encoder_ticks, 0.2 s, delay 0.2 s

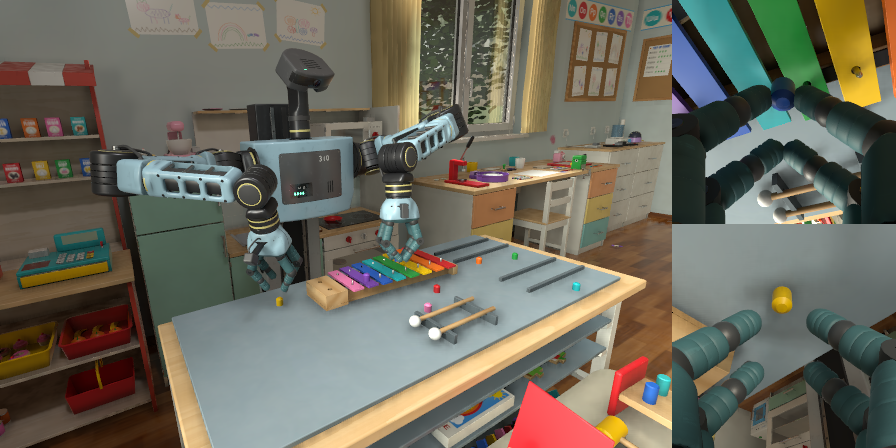R joints 111 68 -111 120 -69 83 4, 369 -222 66, -18 19 -97, -70 -71 -1, 25, tips 18 -20 131, 19 21 131, -19 20 131, -19 -21 132. L joints 115 26 -110 105 -76 71 140, 453 46 88, 12 -5 -99, 40 92 0, 10, tips 19 12 131, 19 -14 131, -19 -7 129, -19 7 128. Torso joints 542. Base. Camera 1058 -470 390, -83 48 -27, 51 86 -4
3306,2820,787,3417,1261,2993,2093,25,18,-20,131,19,21,131,-19,20,131,-19,-21,132,3355,2349,792,3243,1179,2861,3644,10,19,12,131,19,-14,131,-19,-7,129,-19,7,128,542,0,0,2048

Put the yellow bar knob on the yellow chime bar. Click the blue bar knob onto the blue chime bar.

3306,2819,787,3418,1261,2993,2093,24,18,-20,130,19,21,131,-19,20,131,-19,-21,132,3309,2217,824,3111,1185,2855,3587,0,19,6,129,19,-4,127,-19,-5,128,-19,5,127,542,0,0,2048
